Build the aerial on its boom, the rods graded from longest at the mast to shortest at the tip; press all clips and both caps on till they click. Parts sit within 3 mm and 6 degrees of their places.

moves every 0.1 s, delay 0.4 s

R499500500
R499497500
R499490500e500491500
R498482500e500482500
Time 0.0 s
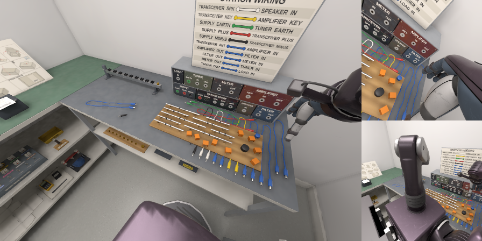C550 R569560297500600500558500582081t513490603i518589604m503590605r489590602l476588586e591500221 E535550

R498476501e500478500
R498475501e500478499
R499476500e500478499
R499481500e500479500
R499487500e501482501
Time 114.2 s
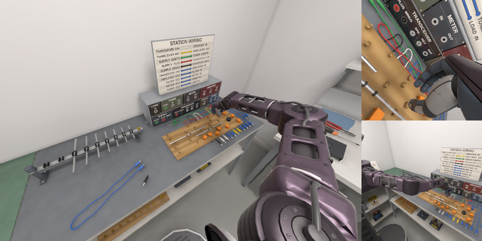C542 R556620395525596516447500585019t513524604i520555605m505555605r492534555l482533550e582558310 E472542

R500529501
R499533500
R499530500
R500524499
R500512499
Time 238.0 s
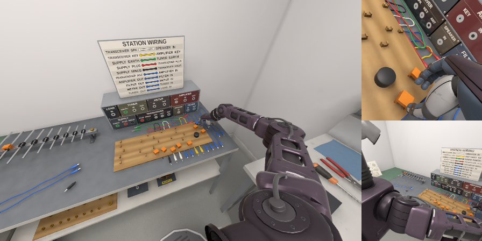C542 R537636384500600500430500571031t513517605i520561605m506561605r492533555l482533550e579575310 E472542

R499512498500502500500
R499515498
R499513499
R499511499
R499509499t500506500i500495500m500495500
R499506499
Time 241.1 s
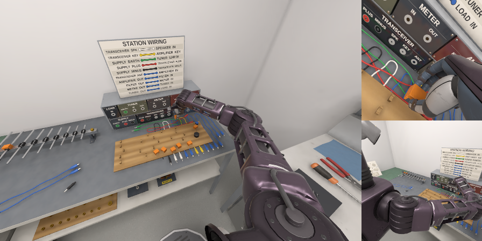C542 R491618389500600500468500595018t513524604i520555605m505554605r491534548l482535543e551573324 E472542

R471499492500508500500
R477499492500506500500
R483499493501504500500e482496499
R491499496
hold
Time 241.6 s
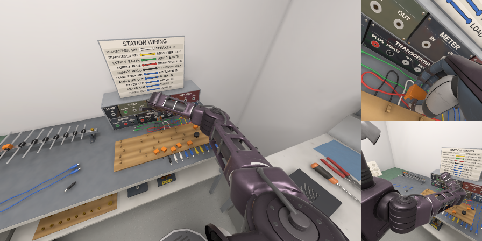C542 R466618386500600500490500600018t513524604i520555605m505554605r492535547l482535543e527573326 E472542

hold
hold
hold
B501502501
B504507503
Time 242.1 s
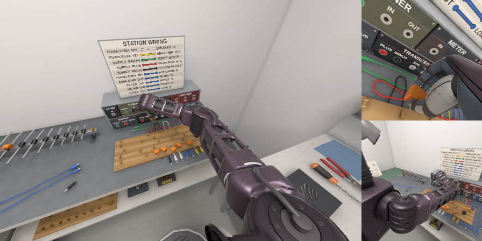C542 R459617384500600501497499600018t513524604i520555605m505554605r492535547l482535543e519572326 E472542

B508514505
B513521508
B516528511
B520535514
B523541516
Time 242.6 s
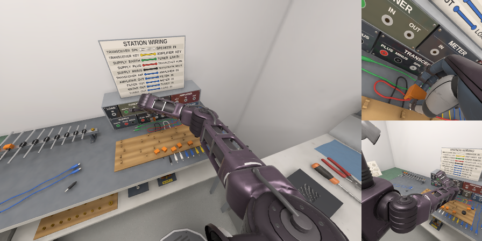C542 R458617384500600501497499600018t513524604i520555605m505554605r492535547l482535543e518572326 E472542

B526546518
B528550519
R500500499500501500500 B531554521
B532556522
B533559523
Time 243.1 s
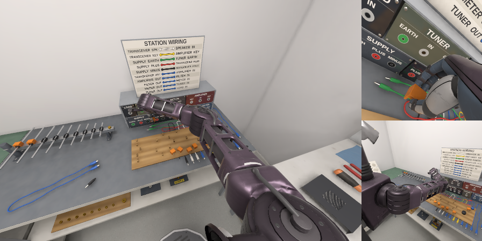C542 R458617383500600501497499600018t513524604i520555605m505554605r492535547l482535543e518572326 E472542

B533560523
B534561523
B533560523
B532558523
B531556522
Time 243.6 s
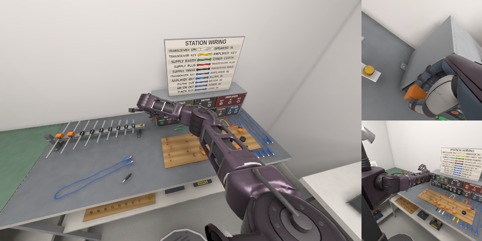C542 R459618383500600500498500600018t513524604i520555605m505554605r492535547l482535543e519572325 E472542

Ri499495498m500496499r500501500 B529552520
B527548518
B524542516
B521536514
B517530512
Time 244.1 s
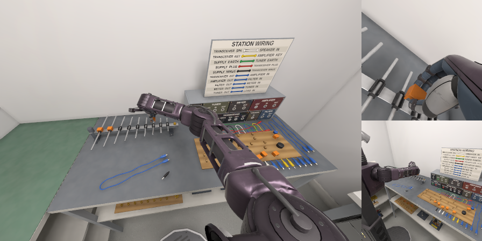C542 R459618384500600500498500600018t513524604i520555605m505554605r492535547l482535543e520572326 E472542

B513524509
B510517507
B506509504
hold
hold
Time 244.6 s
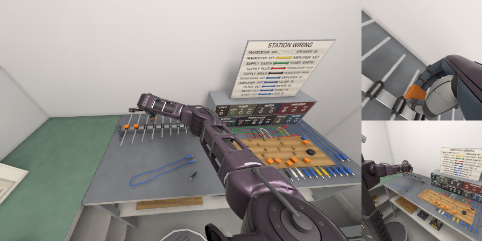C542 R459618383500600500498500600018t513524605i519554605m505554605r492536547l482535543e520572326 E472542

hold
hold
hold
hold
hold
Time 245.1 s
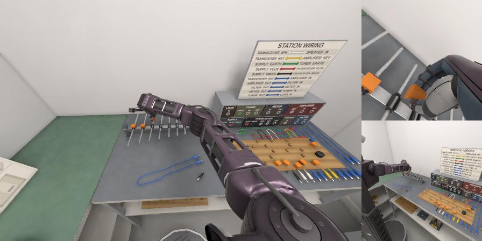C542 R459618383500600500498500600018t513524605i519554605m505554605r492536547l482535543e519572326 E472542

hold
R494503495500499500500
R489508492500498500500
R490510493500498500500
R495510496
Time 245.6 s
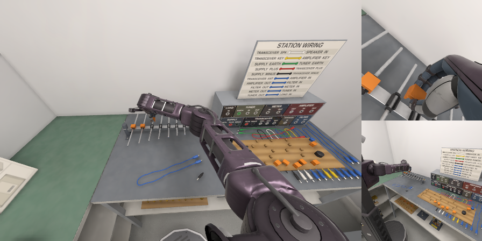C542 R459618384500600500498500600018t513524605i519554605m505554605r492536547l482535543e519572326 E472542

R499510498
R500509499
hold
hold
hold
